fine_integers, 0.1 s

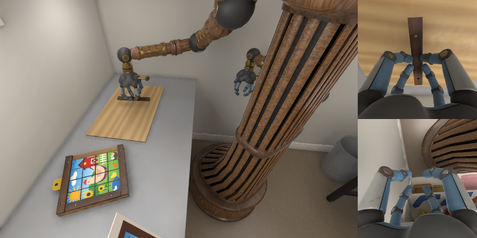R 265 -243 23, 0 0 -100, 1 100 0, 50, tips 0 -35 178, 35 0 179, 0 35 179, -35 0 179. L 566 473 75, 0 0 -100, -99 -12 0, 29, tips 0 25 176, 25 -5 176, 5 -24 175, -24 6 176. Base. Camera -362 755 785, 59 -41 -70, -56 -83 2
26548,-24275,2257,-112,-31379,-46,4967,0,-3463,17845,3459,2,17879,1,3464,17878,-3463,2,17879,56608,47312,7527,23454,-20879,39,2895,0,2495,17577,2524,-527,17576,471,-2360,17494,-2429,568,17598,0,0,0

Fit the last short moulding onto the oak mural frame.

26553,-24240,2269,-112,-31376,-24,4929,0,-3475,17819,3427,2,17894,1,3432,17893,-3431,2,17894,52552,52286,7653,23987,-20254,29,1426,0,1774,17217,1217,34,16903,-58,-1177,16886,-1176,-28,16962,2,-1,2
